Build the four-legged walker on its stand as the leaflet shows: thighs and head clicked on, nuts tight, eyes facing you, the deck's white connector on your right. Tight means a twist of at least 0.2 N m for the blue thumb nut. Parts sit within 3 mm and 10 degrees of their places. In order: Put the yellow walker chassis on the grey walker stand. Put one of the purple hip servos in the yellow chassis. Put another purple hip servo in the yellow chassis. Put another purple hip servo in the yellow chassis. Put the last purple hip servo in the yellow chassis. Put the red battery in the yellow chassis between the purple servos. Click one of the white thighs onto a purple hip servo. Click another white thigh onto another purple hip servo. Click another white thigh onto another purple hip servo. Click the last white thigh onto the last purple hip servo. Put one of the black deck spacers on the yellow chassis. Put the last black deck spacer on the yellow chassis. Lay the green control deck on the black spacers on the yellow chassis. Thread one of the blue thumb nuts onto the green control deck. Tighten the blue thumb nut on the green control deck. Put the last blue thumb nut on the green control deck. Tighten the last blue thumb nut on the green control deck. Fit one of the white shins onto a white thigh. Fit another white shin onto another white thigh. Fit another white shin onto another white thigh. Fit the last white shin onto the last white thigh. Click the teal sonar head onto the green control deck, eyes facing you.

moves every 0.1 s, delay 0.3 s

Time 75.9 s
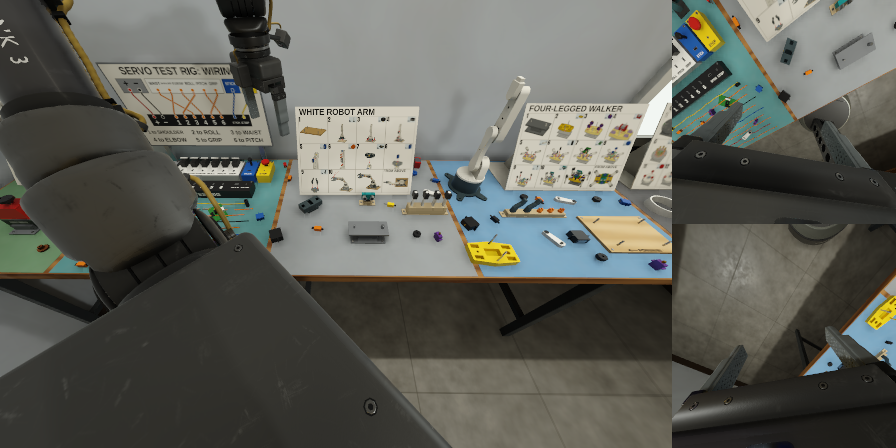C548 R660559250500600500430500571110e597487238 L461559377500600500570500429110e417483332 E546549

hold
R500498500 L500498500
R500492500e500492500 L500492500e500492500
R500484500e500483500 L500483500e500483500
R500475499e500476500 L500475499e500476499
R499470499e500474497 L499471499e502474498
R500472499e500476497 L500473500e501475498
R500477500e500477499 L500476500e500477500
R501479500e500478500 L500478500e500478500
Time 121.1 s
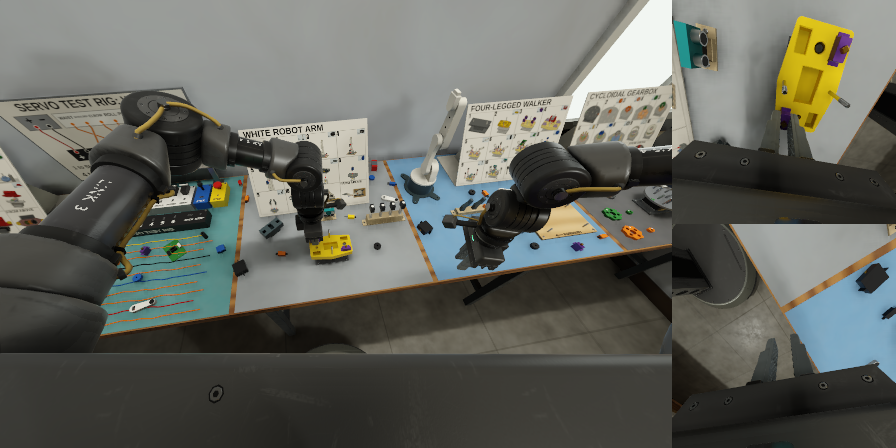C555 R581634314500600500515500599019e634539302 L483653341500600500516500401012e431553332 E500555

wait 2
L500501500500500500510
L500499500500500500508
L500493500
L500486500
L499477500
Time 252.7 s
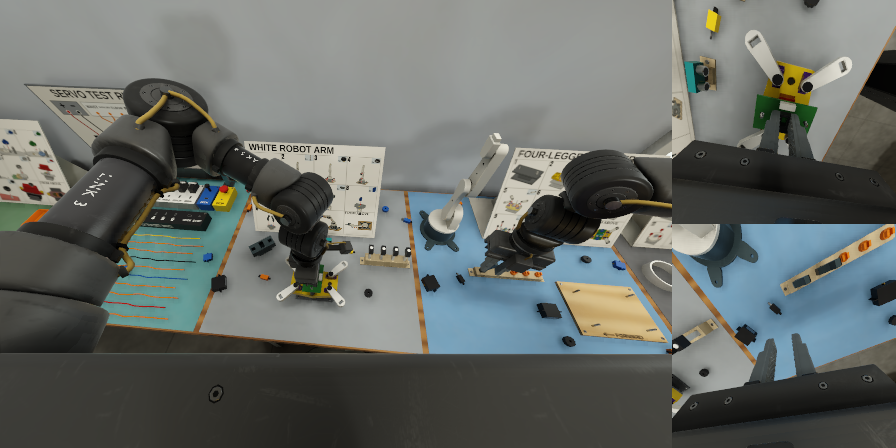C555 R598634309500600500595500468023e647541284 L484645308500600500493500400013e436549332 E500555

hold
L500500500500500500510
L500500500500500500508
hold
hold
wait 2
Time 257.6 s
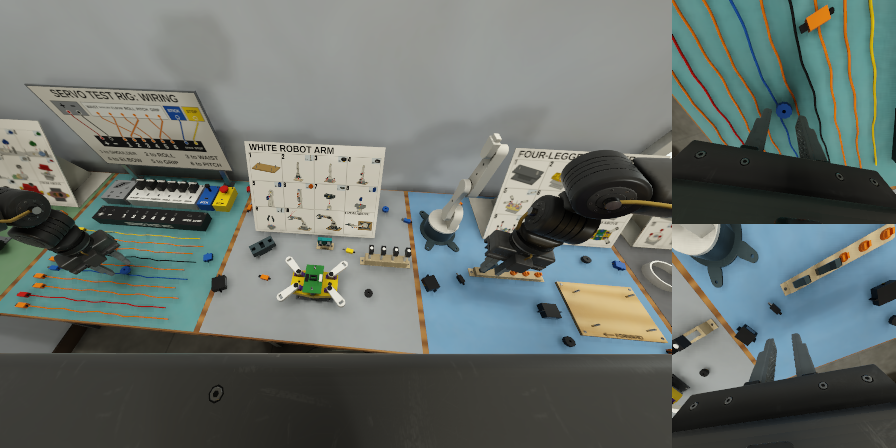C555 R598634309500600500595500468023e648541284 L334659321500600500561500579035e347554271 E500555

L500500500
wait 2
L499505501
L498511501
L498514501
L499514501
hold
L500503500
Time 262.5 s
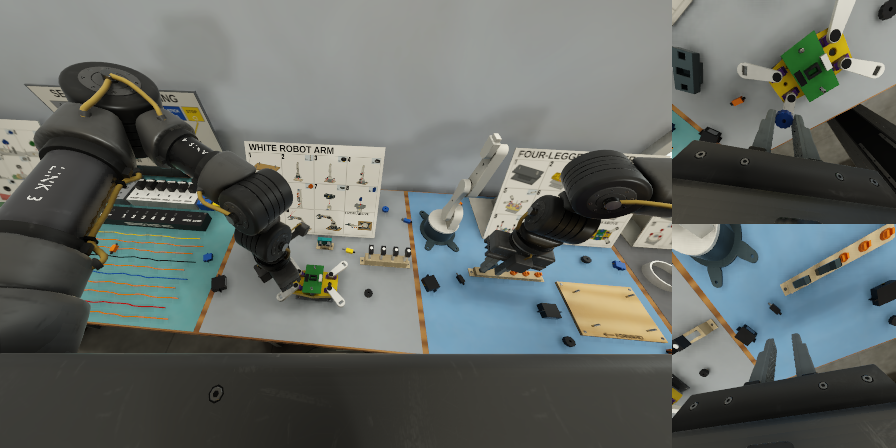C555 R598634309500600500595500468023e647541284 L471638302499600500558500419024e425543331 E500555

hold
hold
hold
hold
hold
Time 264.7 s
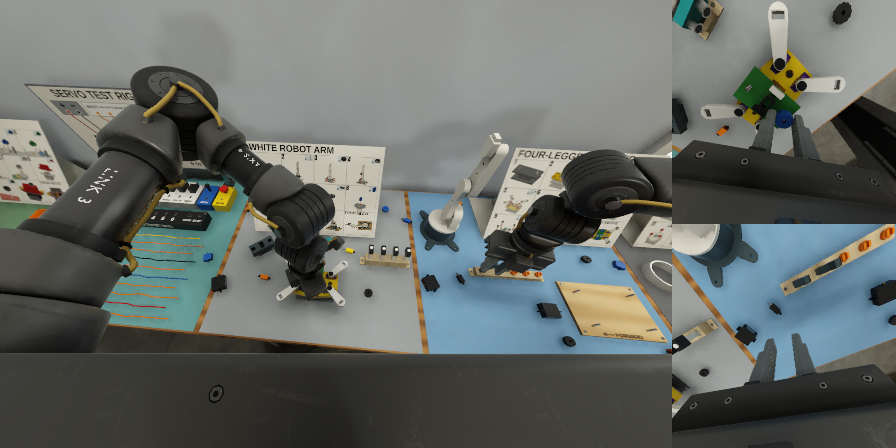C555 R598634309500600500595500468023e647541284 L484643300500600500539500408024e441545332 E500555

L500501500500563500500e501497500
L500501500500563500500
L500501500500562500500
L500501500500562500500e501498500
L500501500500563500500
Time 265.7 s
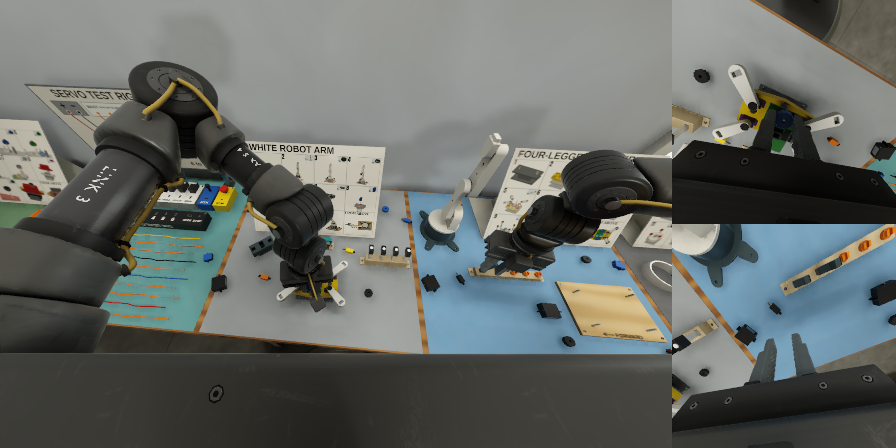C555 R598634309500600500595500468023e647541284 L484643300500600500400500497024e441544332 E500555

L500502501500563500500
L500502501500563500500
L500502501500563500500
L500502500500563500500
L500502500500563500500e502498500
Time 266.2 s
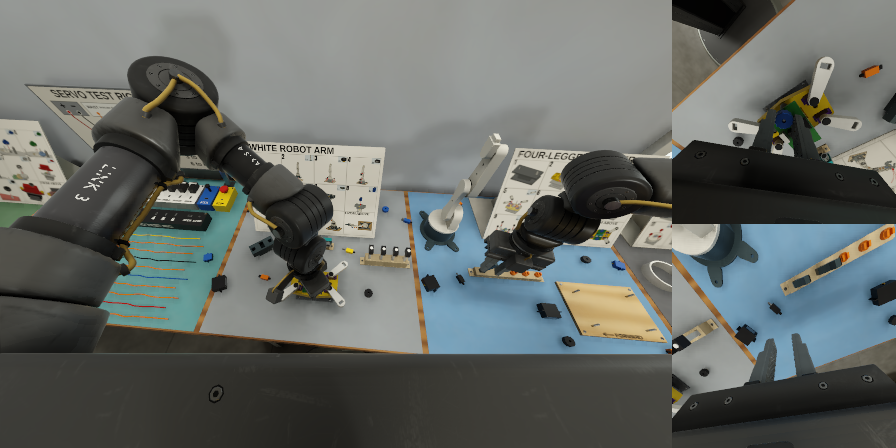C555 R598634309500600500595500468023e647541284 L484643300500600500448500586024e442542331 E500555

L501502500500563500500
L501502500500563500500
L501502500500563500500
L501502500500563500500e500498501
L501502500500563500500
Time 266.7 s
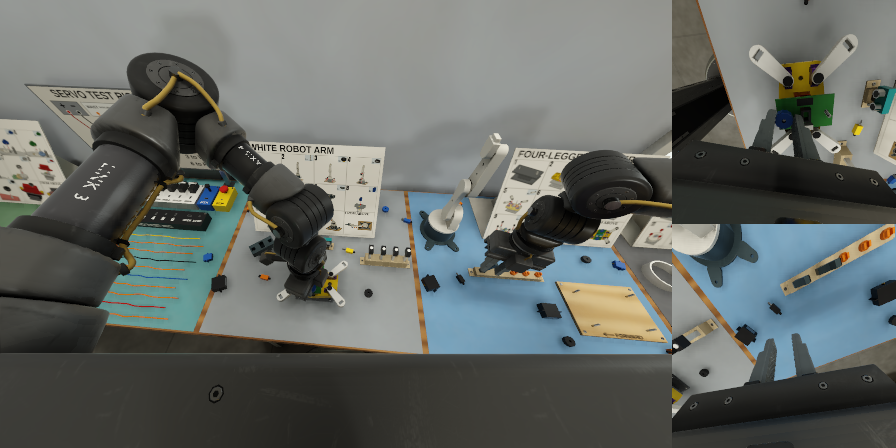C555 R598634309500600500595500468023e647541284 L484643300500600500550500587024e443541331 E500555

L501502500500561500500
L501502500500551500500
L500502500499538500500e500500500
L500502500499521500500
L500502500500509500500
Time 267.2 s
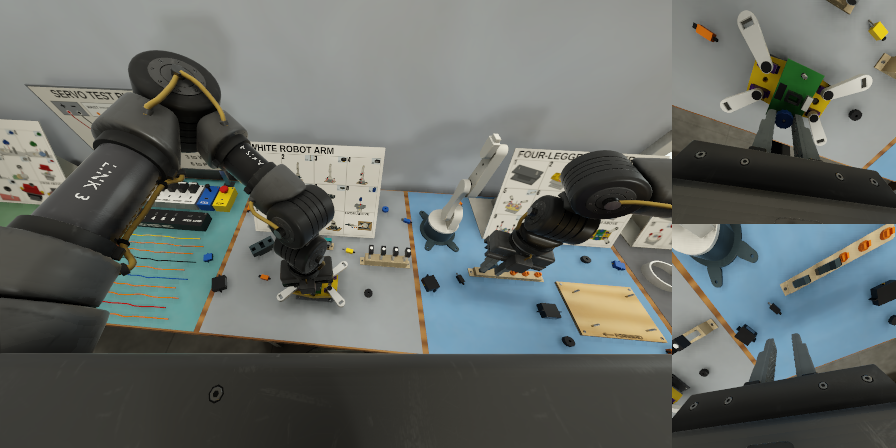C555 R598634309500600500595500468023e647541284 L484643300500600501600500500024e443541331 E500555

hold
hold
L500502500500500500510
L500502500500500500507
hold
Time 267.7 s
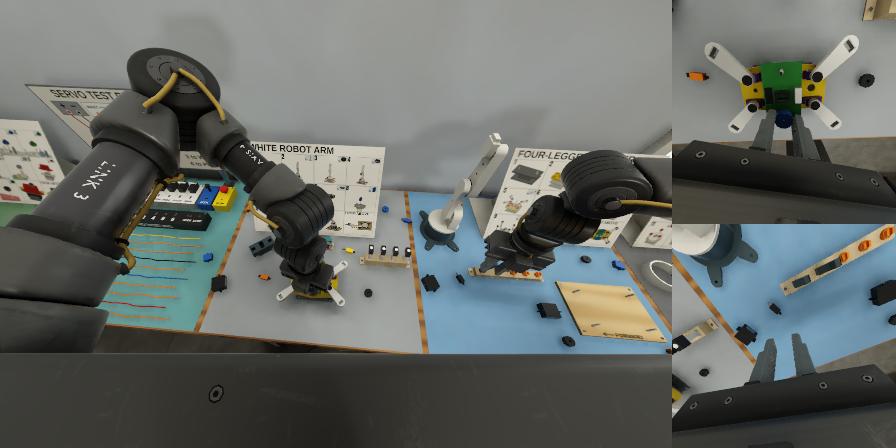C555 R598634309500600500595500468023e647541284 L484643300500600500594500465024e443540331 E500555

hold
L500499499500498500500
L500497499500488500500
L500496499500474500500
L500497500500457500500e499497500
L500499500500444500500
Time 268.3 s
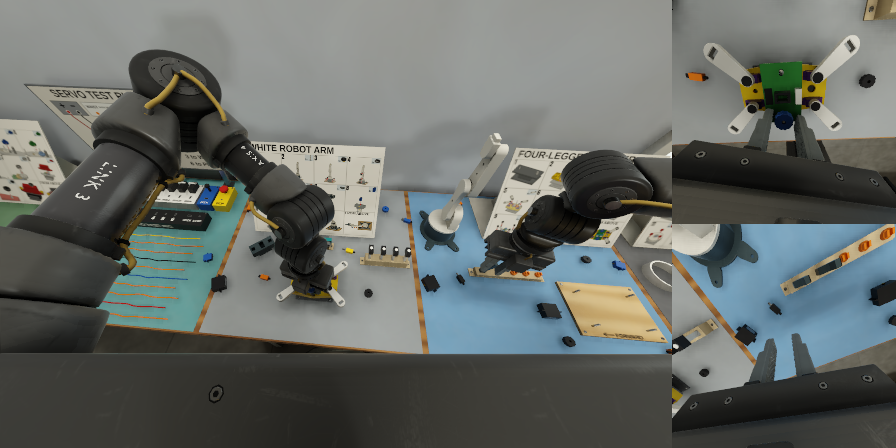C555 R598634309500600500595500468023e647541284 L484644300500600500594500466031e444541331 E500555

L500500500500437500500
L500500500500435500500
L499500500500435500500e499500500
L499500500500435500500
L500500500500436500500
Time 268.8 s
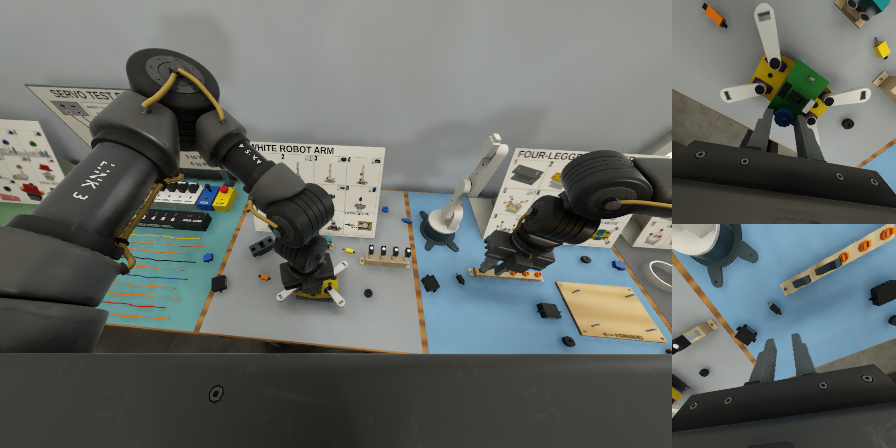C555 R598634309500600500595500468023e647541284 L484643300500600500593500537031e443541331 E500555

L500500500500435500500
L500500500500435500500e502501499
L500500500500435500500
L500500500500435501500
L500500500500435501500
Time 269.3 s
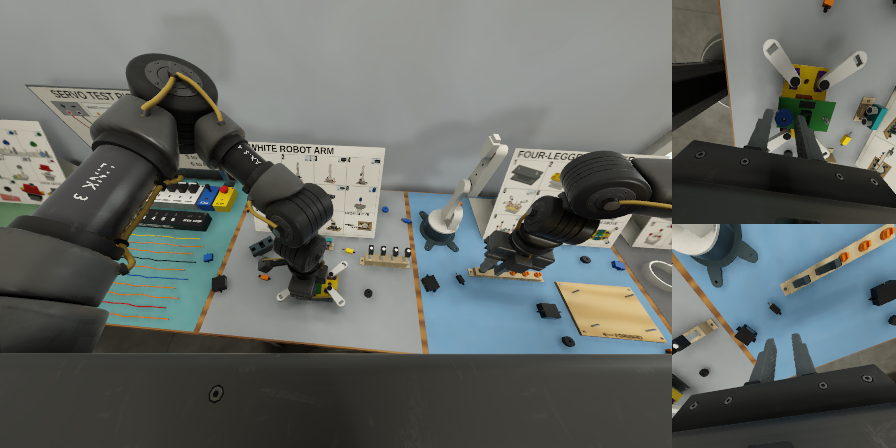C555 R598634309500600500595500468023e647541284 L484643300500600500509500600031e442542331 E500555

L500500500500435500500
L500500500500435500500e499501500
L499500499500436500500
L500500500500436501500
L500500500500435501500
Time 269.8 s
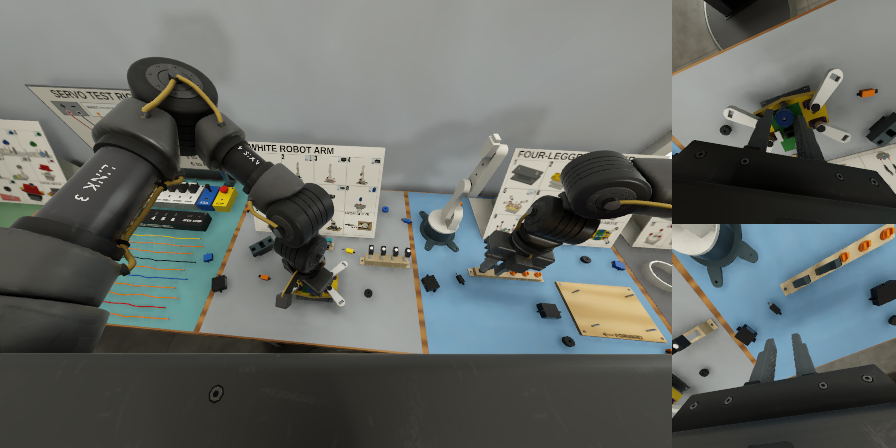C555 R598634309500600500595500468023e647541284 L484643300500600500415500552031e441543331 E500555

L500500500500435500500e500499500
L499500500500435500500
L500500500500435500500
L500500499500436500500
L500500500500435501500
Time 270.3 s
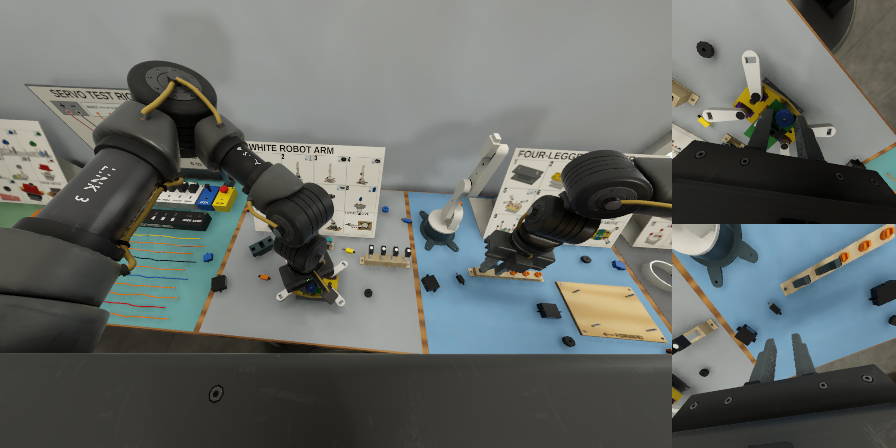C555 R598634309500600500595500468023e647541284 L484643300500600500414500448031e441543331 E500555

L500500500500435501500e502500500
L500500500500437500500
L500500500500448500500
L500500500500461500469
L500500500500478500500
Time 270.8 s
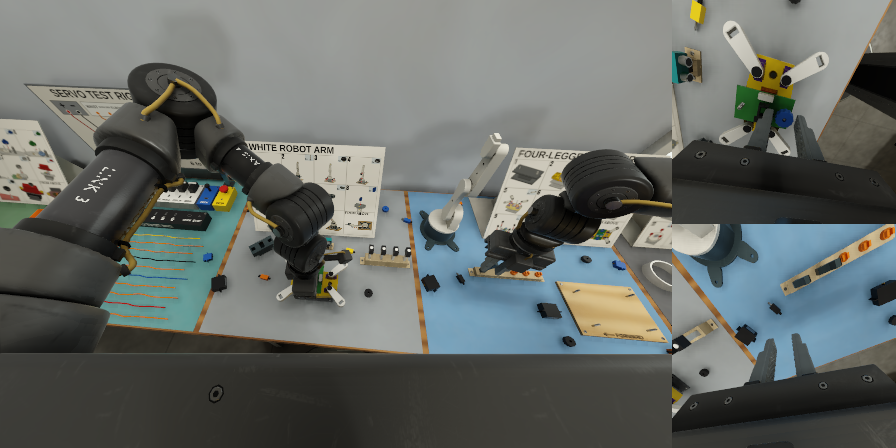C555 R598633309500600500595500468023e647541284 L484642300500600500508500400031e441544331 E500555

hold
hold
L499500500500502500500
L499500500500512500500
L500500500500526500500
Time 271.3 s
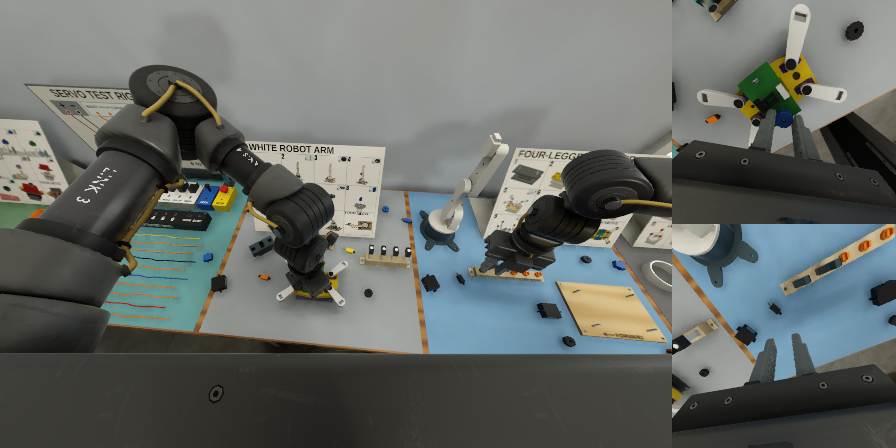C555 R598634309500600500595500468023e647541284 L484642300500600500561500421024e441545331 E500555

L500500500500543500500e502495500
L500500500500556500500
L500500500500563500500
L500500500500565500500
L500500500500565500500
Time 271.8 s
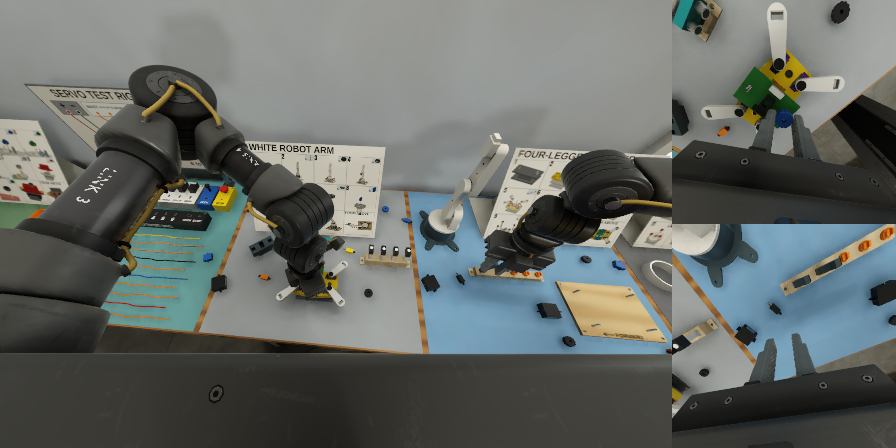C555 R598634309500600500595500468023e647541284 L484643300500600500533500406024e441544331 E500555

L500500500500564500500e502495500
L500500500500565500500
L500500500500565500500
L500500501500565500500
L500500501500565500500
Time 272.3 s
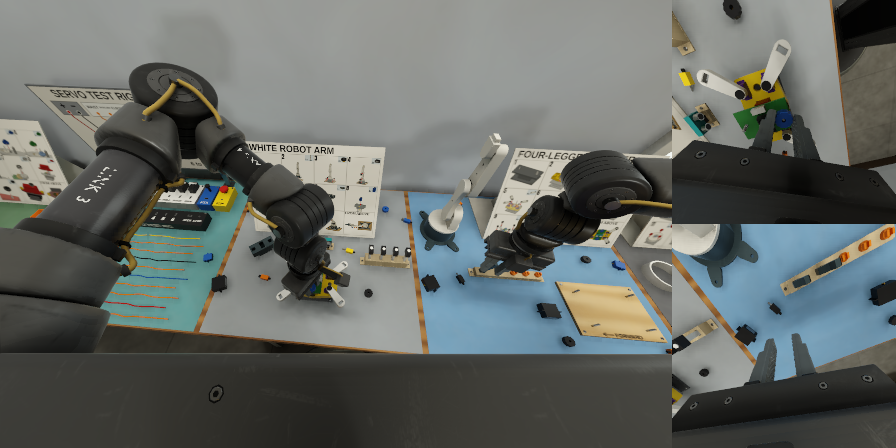C555 R598634309500600500595500468023e647541284 L484643300500600500432500426024e442544331 E500555

L500500501500565500500e501496500
L500500500500565500500
L500500500500565500500
L500500500500565500500e502496500
L500500500500565499500
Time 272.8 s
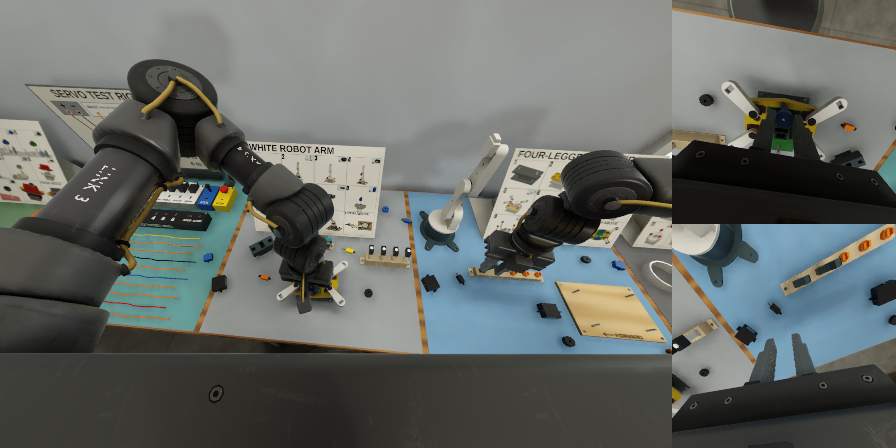C555 R598634309500600500595500468023e648541284 L484643300500600500404500527024e442543331 E500555

L501500500500565499500
L501500500500564500500
L501500500500565500500e501498500
L501500500500565500500
L501500500500565500500e501497500
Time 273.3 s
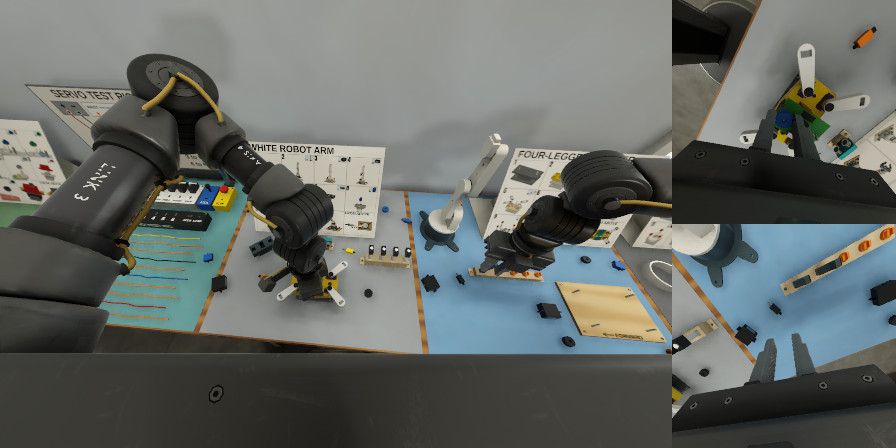C555 R598634309500600500595500468023e647541284 L484643300500600500481500598024e442542331 E500555

L501500500499564500500
L501500500499564500500e501496500
L500500500500564500500
L500500499500563500500
L500500499500553500500
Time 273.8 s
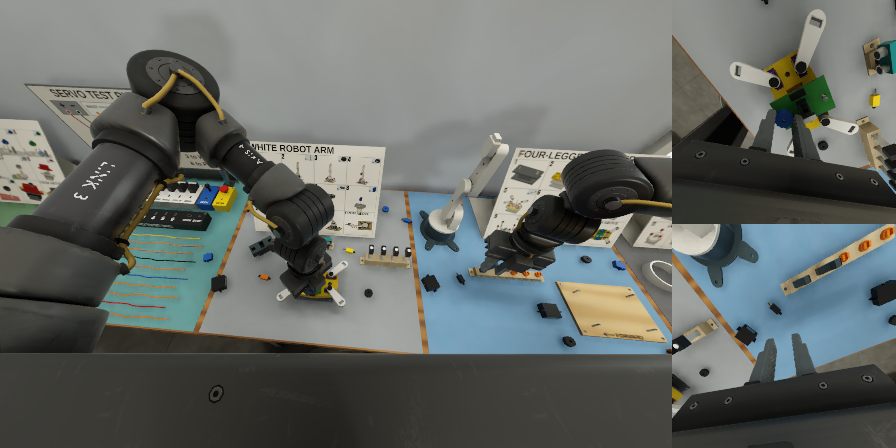C555 R598634309500600500595500468023e647541284 L484643300500600500579500561024e443541331 E500555

L500500500499539500500
L500500500499522500500
L500500500500509500500
hold
hold
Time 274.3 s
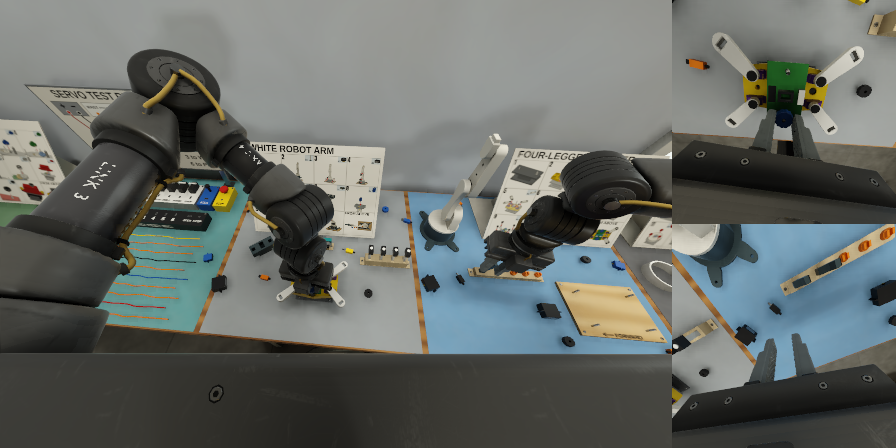C555 R598634309500600500595500468023e647541284 L484643300500600500596500473024e443541331 E500555

L500500500500500500510
L500500500500500500507
hold
hold
L500500500500498500500e503497499
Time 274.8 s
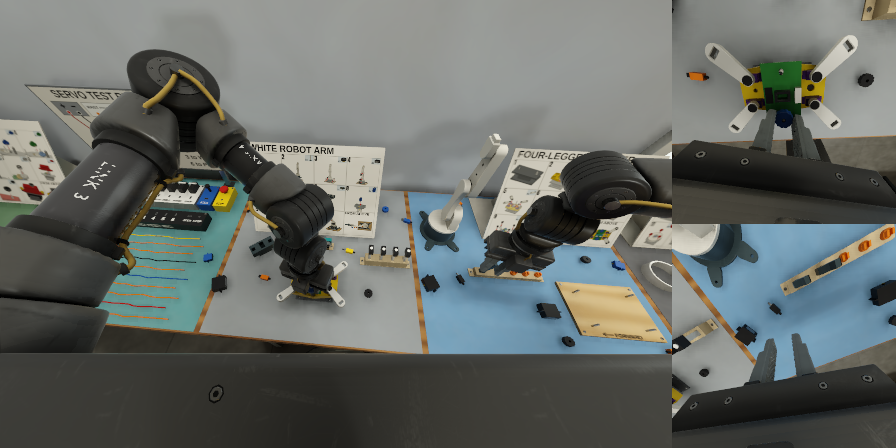C555 R598634309500600500595500468023e647541284 L484643300500600500594500465024e443541331 E500555

L500500500500488500500
L500500499500474500500
L499500499500457500500
L499500500500444500500
L500500500500437500500e500501500
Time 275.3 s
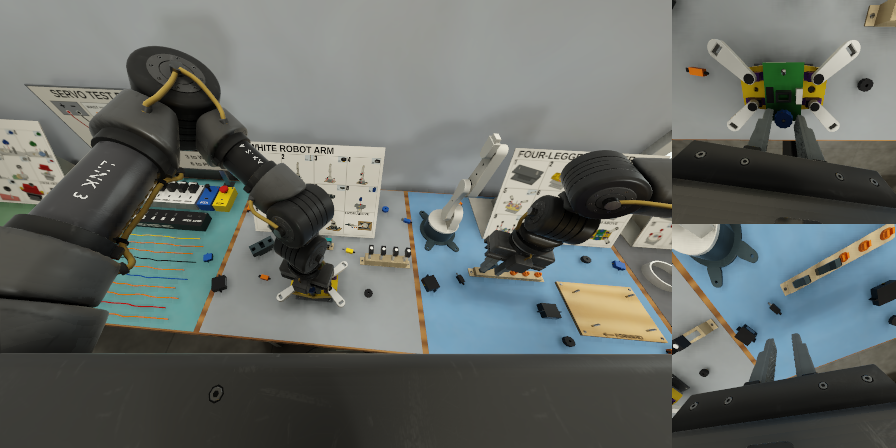C555 R598634309500600500595500468023e647541284 L484643300500600500597500474031e444540331 E500555

L500500500500435500500
L500500500500435500500
L500500500500436500500
L500500500500436500500e500499500
L500500500500435500500
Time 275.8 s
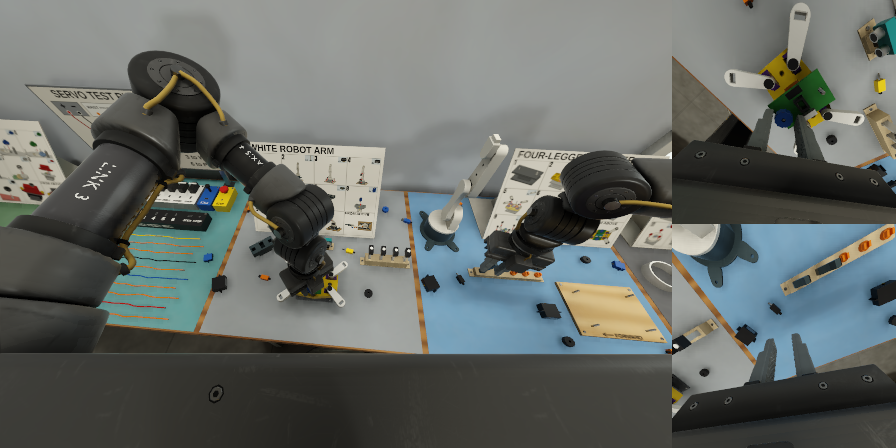C555 R598634309500600500595500468023e647541284 L484643300500600500575500566031e443541331 E500555

L500499500500435500500
L499499500500435500500
L499500500500435500500
L500500500500435501500e502500500
L500500500500435501500
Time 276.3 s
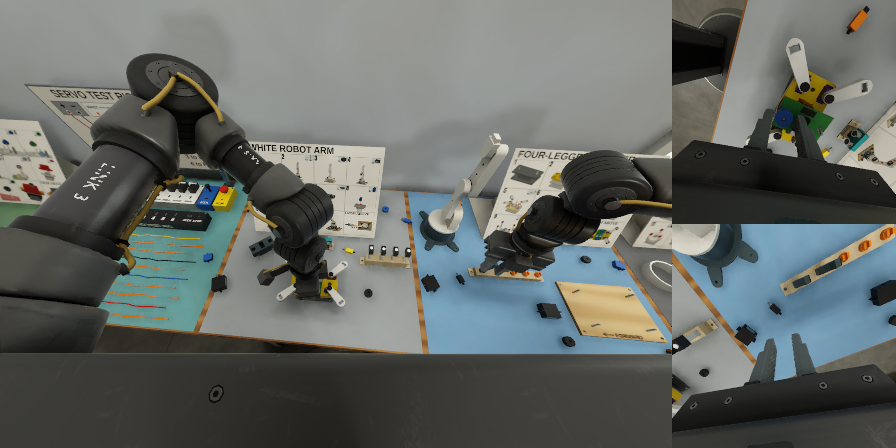C555 R598634309500600500595500468023e647541284 L484643300500600500476500597031e442542331 E500555

L500500500500436500500
L500500499500435500500
L500500499500435500500e500502500
L500500500500435500500
L500500500500435500500
